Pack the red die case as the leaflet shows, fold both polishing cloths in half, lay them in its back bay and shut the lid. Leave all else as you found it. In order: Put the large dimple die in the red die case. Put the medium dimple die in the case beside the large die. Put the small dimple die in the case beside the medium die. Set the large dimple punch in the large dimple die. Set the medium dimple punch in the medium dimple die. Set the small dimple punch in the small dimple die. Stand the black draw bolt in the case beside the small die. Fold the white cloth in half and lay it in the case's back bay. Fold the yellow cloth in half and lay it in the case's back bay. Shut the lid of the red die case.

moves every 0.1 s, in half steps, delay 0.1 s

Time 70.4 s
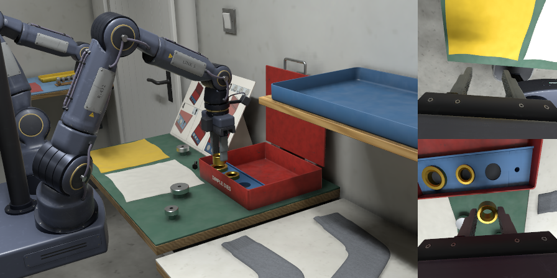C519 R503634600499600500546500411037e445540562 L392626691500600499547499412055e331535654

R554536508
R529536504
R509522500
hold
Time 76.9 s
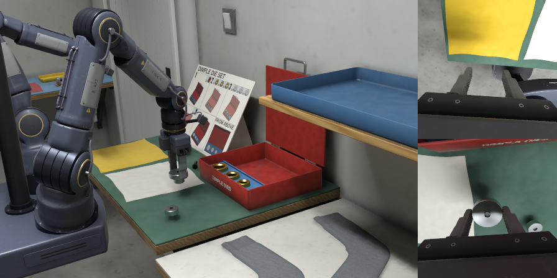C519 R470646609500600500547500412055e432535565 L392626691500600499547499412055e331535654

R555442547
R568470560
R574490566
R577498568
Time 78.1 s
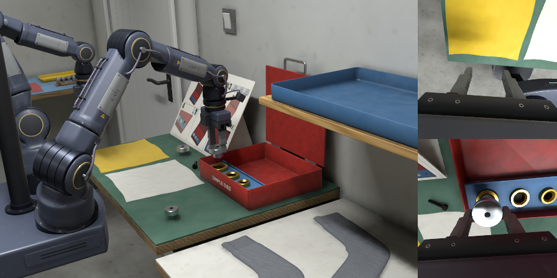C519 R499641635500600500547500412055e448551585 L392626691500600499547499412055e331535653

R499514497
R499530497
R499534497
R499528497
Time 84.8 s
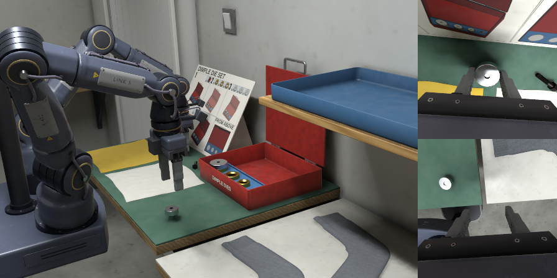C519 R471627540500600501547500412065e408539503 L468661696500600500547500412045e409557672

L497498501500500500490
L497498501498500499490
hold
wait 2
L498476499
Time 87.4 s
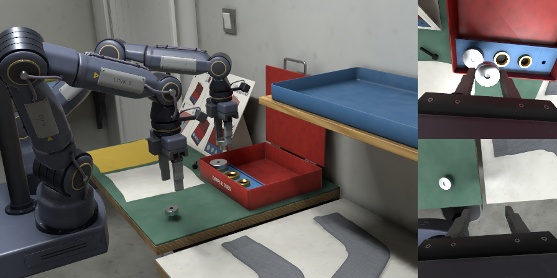C519 R471627540500600501547500412065e408539503 L505633625500600500547500412045e428564634

L510538476
L502522492
hold
hold
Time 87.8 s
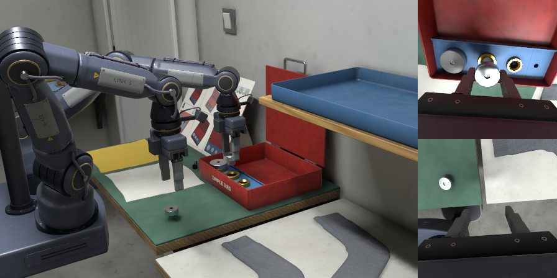C519 R471627540500600501547500412065e408539503 L509642617500600500547500412045e432571630

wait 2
L498498504
hold
L496496503
hold
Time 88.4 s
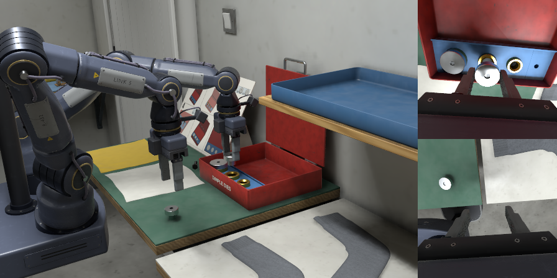C519 R471627540500600501547500412065e408539503 L509642618500600500547500412045e432571630

hold
hold
L496514500
L496530498
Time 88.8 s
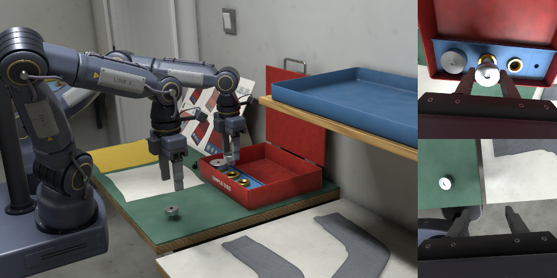C519 R471627540500600501547500412065e408539503 L509642618500600500547500412045e432570630

L496536500
L496532500
L497524501
L497520501
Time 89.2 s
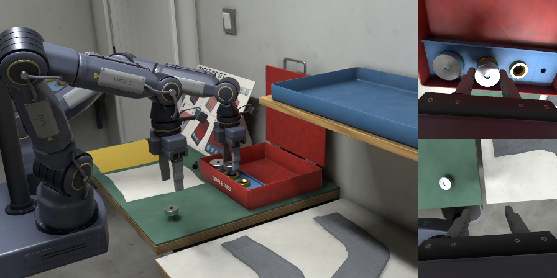C519 R471627540500600501547500412065e408539503 L509650617500600500547500412045e433572630

L497518501
L497516501
L497506501
hold
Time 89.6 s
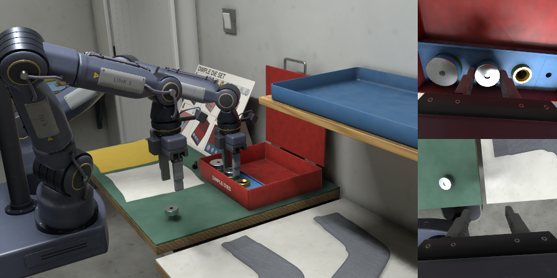C519 R471627540500600501547500412065e408539503 L509654618500600500547500412045e434574630

hold
L497500501500500500510
hold
hold
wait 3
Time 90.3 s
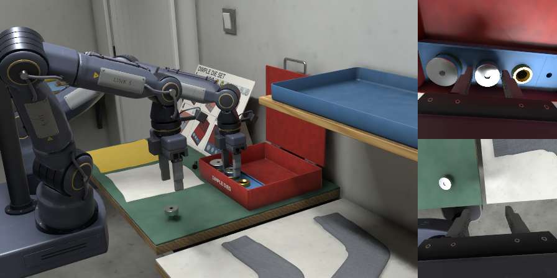C519 R471627540500600501547500412065e408539503 L509654618500600500547500412055e434574630

hold
hold
R494506515500500500497 L497476501
R492518532 L497450501
R490530553 L495426502
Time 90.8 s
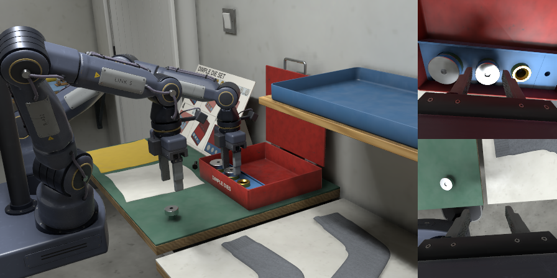C519 R471628542500600501547500412065e409539503 L509651618500600500547500412055e434573630

R486540569 L487418507
R484546578500500500500 L464428522
R485546580 L439446538
R485544580 L418466552
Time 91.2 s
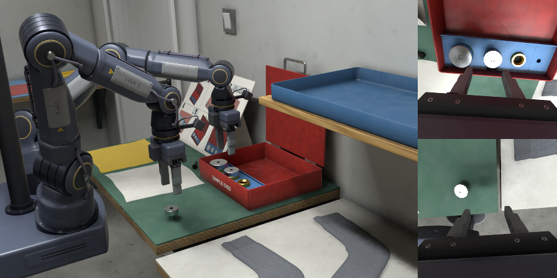C519 R469637557500600500547500412062e417534515 L504635621500600500547500412055e429565632

R485542576 L406484559
R489532555 L403492560
R492520537 L403492560
R494508520 L401492559
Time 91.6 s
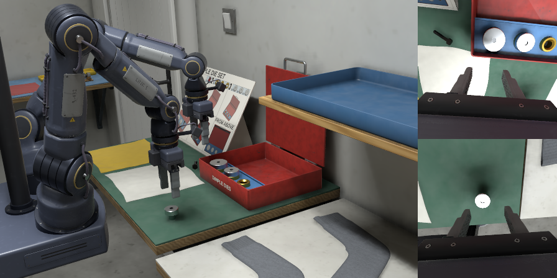C519 R466646571500600500547500412062e426531532 L484632633501600500547499412055e413548641

L400492561
L403492560
L406494559
R500500500 L403494560502500501500
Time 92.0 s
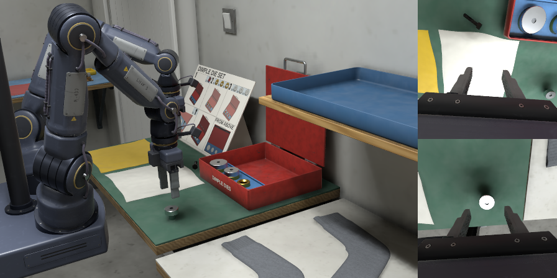C519 R466647573500600500547500412062e427531534 L463630647501600500547499412055e395538650

L406492559
L403492560
L404492558
L406492559
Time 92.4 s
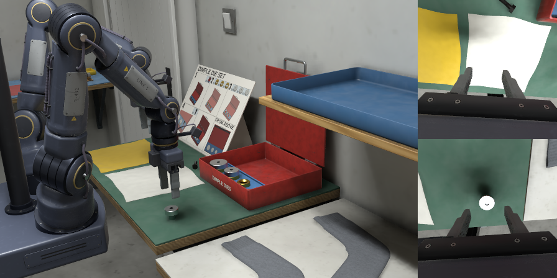C519 R466647573500600500547500412062e427531534 L442629660501600500547500412055e375533656

L406492559
L403492560
L404492558
R498498499 L403494560
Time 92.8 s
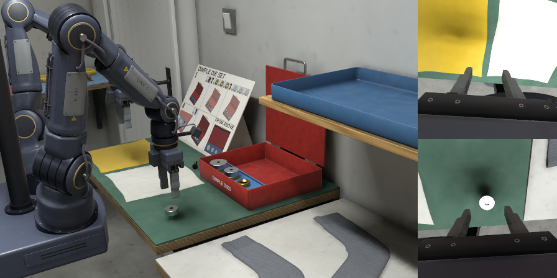C519 R466647573500600500547500412062e427531534 L421628673501600500547500412055e355532660

L406494559
L407492557
L413492554
L429494544
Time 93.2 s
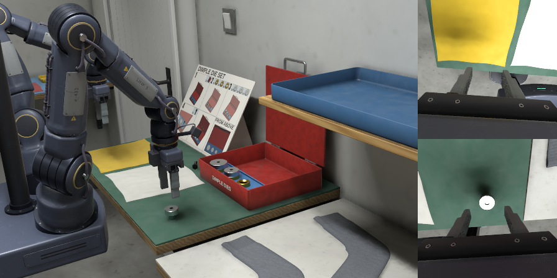C519 R466647573500600500547500412062e427531534 L400626686501600500547500411055e337535658

L450496530
L476496515
hold
hold
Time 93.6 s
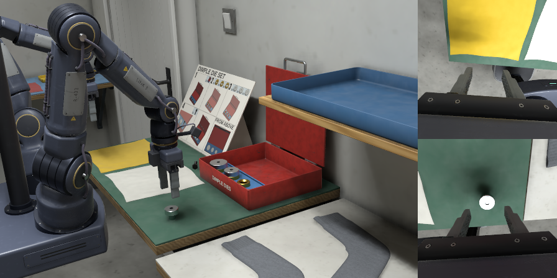C519 R466647573500600500547500412062e427531534 L391626692501600500547500411055e329536655

L499500497
R498502499
R498520499
R498540499e521502547
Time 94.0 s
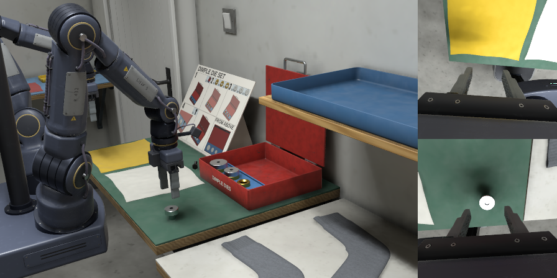C519 R466647573500600500547500412062e427531535 L391626691500600500547500412055e329536655

R500546500e525504552
R498542499
R499536497
R498532499500500500460
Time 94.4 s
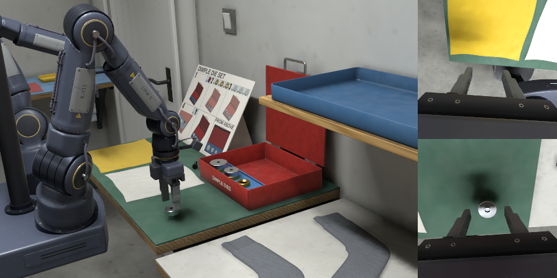C519 R466657573500600500547500412062e433532544 L392626691500600500547500412055e329537655

R498520499500500500460
R498508499500500500460
L498498499
R499498497500500500460
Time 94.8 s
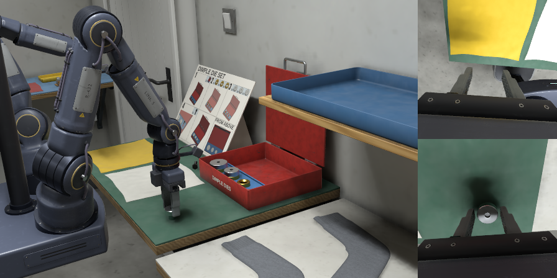C519 R466661573500600500547500412040e436534549 L392626691500600500547500412055e329537655

R499498497500500500490
R500498500500500500490
R500498500500500500490
hold
hold
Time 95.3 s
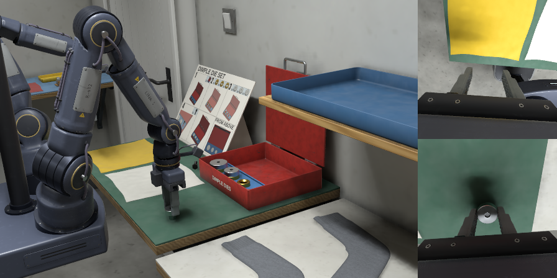C519 R466661573500600500547500412037e437534549 L392626692500600500547500412055e329537655

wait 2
R498480499
R498456499
R498430499
R502410501
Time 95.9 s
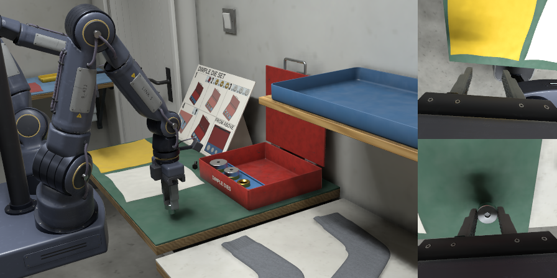C519 R466654573500600500547500412037e433533545 L392626692500600500547500412055e329536655

R513408505
R530414516
R554438531
R572466543
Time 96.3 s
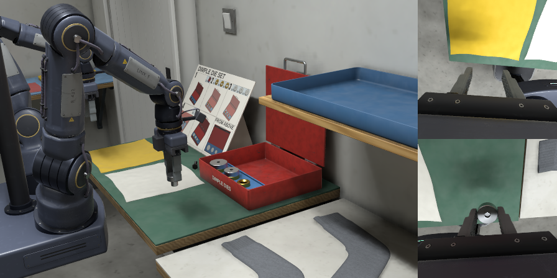C519 R471635576500600500547500412037e425531531 L391626691500600501547500412055e329536655

R583486548
R588496548
R588500548
R588500548
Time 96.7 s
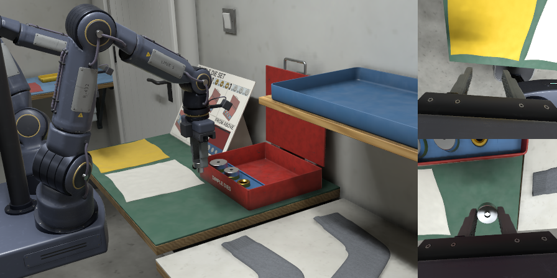C519 R490633587499600499547500412037e433533546 L392626692500600501547500412055e329537655

R586500547
R583504548
R575516542
R563530535
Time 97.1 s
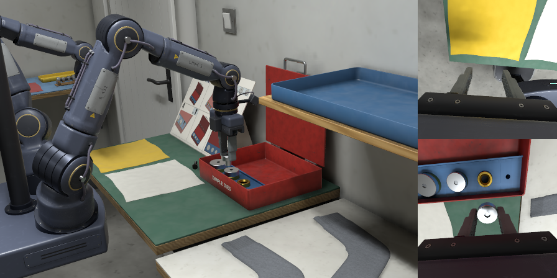C519 R508634598499600499547500412037e446540561 L392626692500600501547500412055e329537655

R542536522
R521532511
R507516504
hold
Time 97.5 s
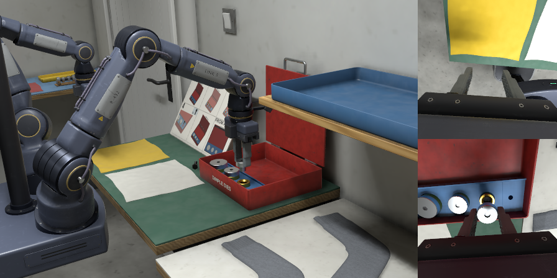C519 R517641602499600500547500412037e455548569 L392626692500600500547500412055e329537655

R499498497
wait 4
R497498496
hold
hold
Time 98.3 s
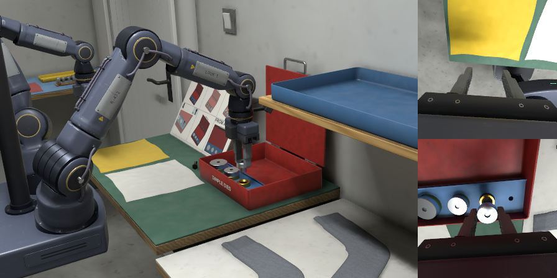C519 R517642602500600500547500412037e455548569 L392626692500600500547500412055e329537655

hold
R498512499
R498528499
R498534499
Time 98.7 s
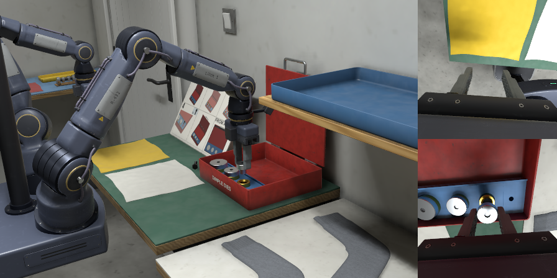C519 R517644602500600500547500412037e455548569 L392626692500600500547500412055e329537655

R499530497
R499524497
R498522499
R498518499e502508513
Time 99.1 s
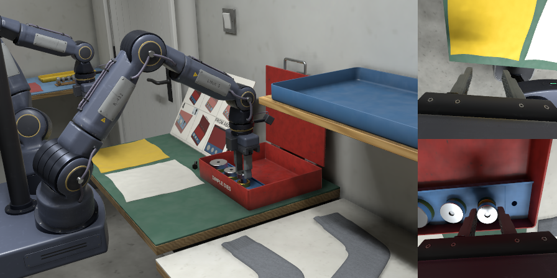C519 R517651602500600500547500412037e458551570 L392626692500600500547500412055e329537655

R499516497
R498508499
hold
hold
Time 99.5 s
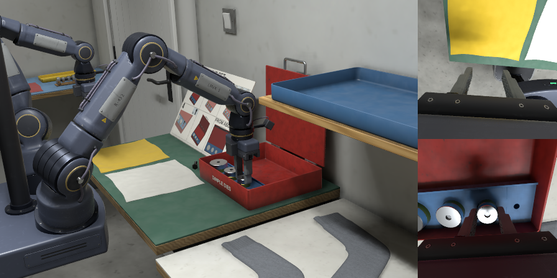C519 R517654602500600500547500412037e458552572 L392626692500600500547500412055e329537655

R498498499500500500510
hold
hold
hold
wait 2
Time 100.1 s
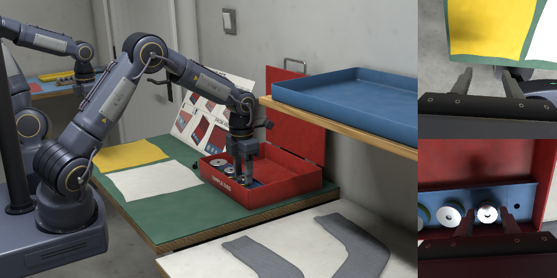C519 R517654602500600500547500412047e458552572 L392626692500600500547500412055e329537655

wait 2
R499476497 L519502490503494499477
R499450497 L543506482504486497500
R497428496 L570512474507478495500
R492420489 L589516468511472492500
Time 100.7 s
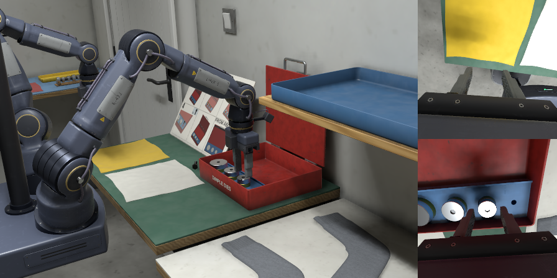C519 R517647602500600500547500412047e457550571 L398627689501600503553502415055e332536656

R475428466 L598516464511470492500
R456444441 L601516463511468492500
R442464422 L603516464512468490500
R435482414500500500500 L600514464512468490500
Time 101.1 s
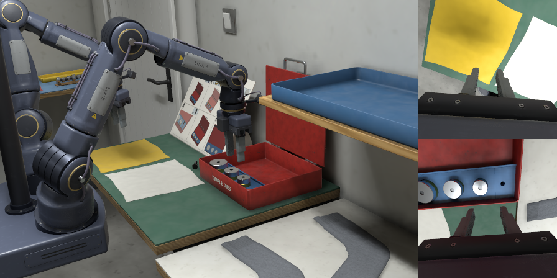C519 R510633593500600500547500412047e448542562 L420631682504599512571505430032e349533660

R430488409 L603516464512468490500e607498486
R431488412 L598516464512468490500
R430488409 L600516464512468490500
R429488408 L600516464511468492500
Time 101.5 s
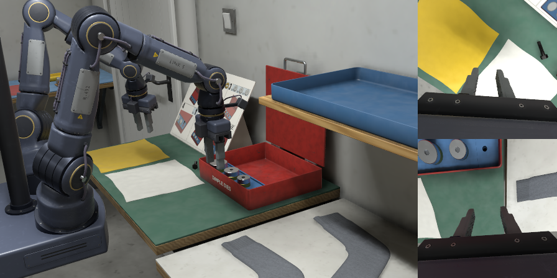C519 R495630574500600500547500412047e436534544 L442635674506597522587506450032e372532658

R430488409 L600516464511468492500
R430488409 L600516464512468490500
R430488409 L597518465512468490500
R436488416 L591522469511470492500
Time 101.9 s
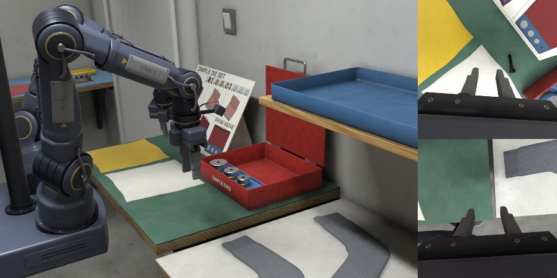C519 R480628554500600500547500412047e421533522 L465639666505595532596504473032e395537648

R448490432 L574540476509474491500
R463494454 L552558482506478492500
R480496478 L526558493505486496500
L507548499
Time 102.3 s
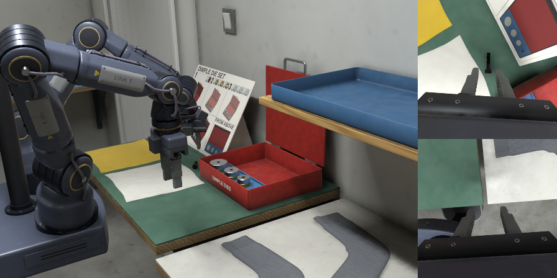C519 R471626541500600500547500412047e408538505 L480649661502592538600501492032e413548638

L499526502
hold
hold
hold
hold
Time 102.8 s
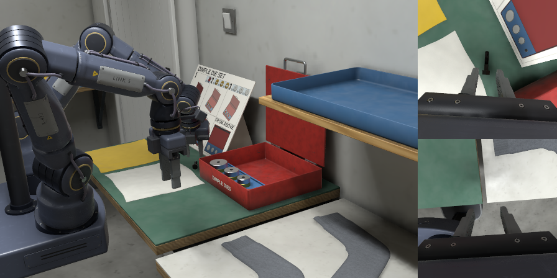C519 R471626540500600500547500412047e408539504 L480654661502592539600501493032e417551636

hold
hold
R496498503
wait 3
L496514500501494498500
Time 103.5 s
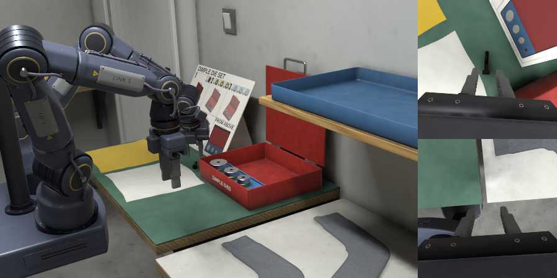C519 R471626541500600500547500412047e408539504 L480654661502592539600501493032e417551636

L496530500501490498500
L497534501500492500500
L497526501498496499500
L497522501
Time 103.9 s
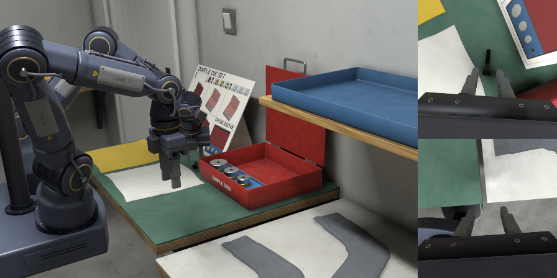C519 R471626541500600500547500412047e408539504 L480660661500592539600500498032e420554635

L497518501501498498500
R497498501 L497518501
L497516501500500500500
L497508501
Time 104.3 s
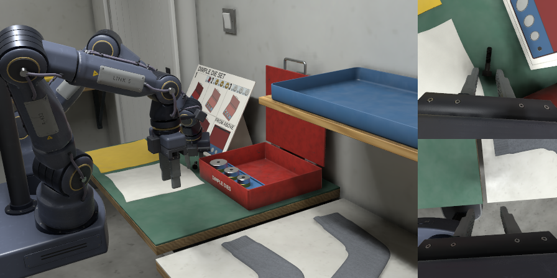C519 R471626541500600500547500412047e408539504 L480664661501592539600500499032e422556634

L497502501
hold
L497502501500500500468
hold
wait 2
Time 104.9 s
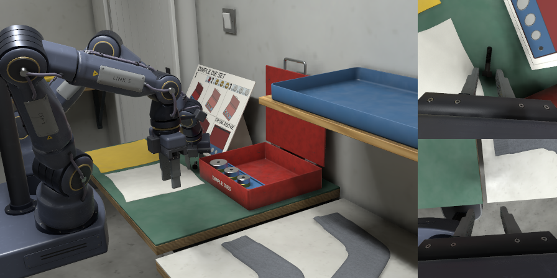C519 R470626541500600500547500412047e408539504 L480665661500592539600500499024e423557634

hold
hold
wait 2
L500480500497498496500
L500454500495496493500
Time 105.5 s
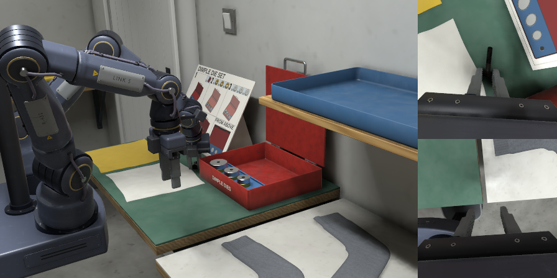C519 R471626541500600500547500412047e408539504 L479665661500592539600500499018e423557634

L501422498493492492500
L502402492489488490500
L509402478482482484500
L520416461475476478500
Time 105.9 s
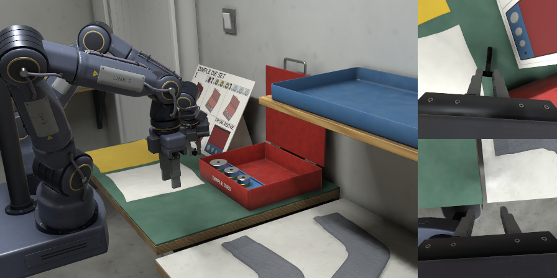C519 R471626541500600500547500412047e408539504 L480650660504594534600494505018e414549637

L531440446473472474500
L534468439473472474500
L539484435472470472500
L539492430470468471500
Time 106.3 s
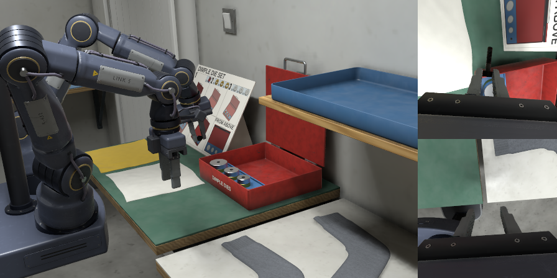C519 R471626541500600500547500412047e408539504 L487636649516597517594480528018e408544639

L540496428470470471500
L541496431470472471500
L540498433470470471500
L540496433470470471500
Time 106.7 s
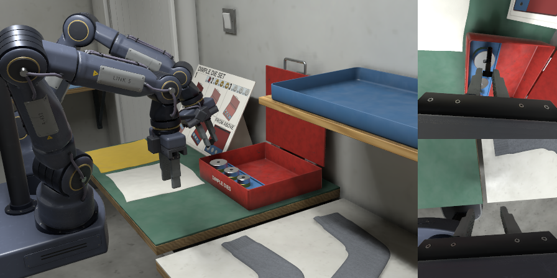C519 R471626541500600500547500412047e408539504 L496635633535594501578470554018e407543637

L539494435471470473500
L541492436472470472500
L542494434470470471500
L539494435470470471500
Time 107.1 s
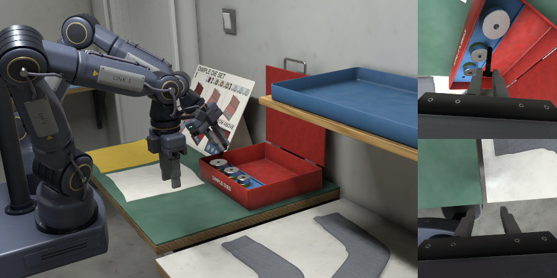C519 R471626541500600500547500412047e408539504 L506635618555583492556470577018e408544630

L538492436472470472500
L539490435470470471500
L541492436470470471500
L539496439472470472500e511534424
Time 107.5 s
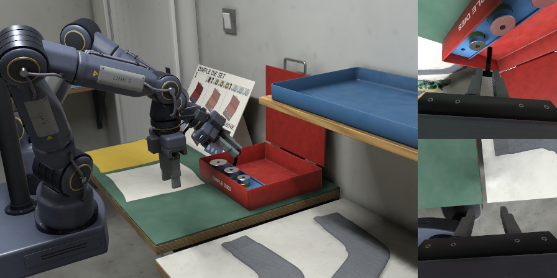C519 R471626541500600500547500412047e408539504 L515633604573567490531480593018e410547618

L534508443474472473500
L530522452476476476500
L519532467483484484500e532538483
Re502504492 L509532482491490491500e529528504
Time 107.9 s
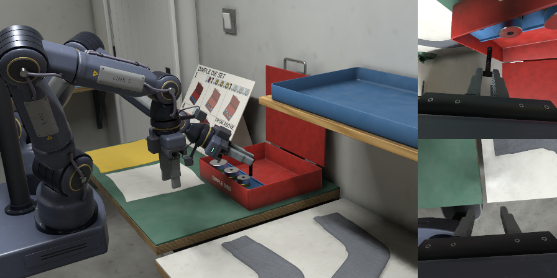C519 R471626541500600500547500412047e408539504 L524636591587550495508496600018e414556604

L502520492
hold
L497498501498500499500
hold
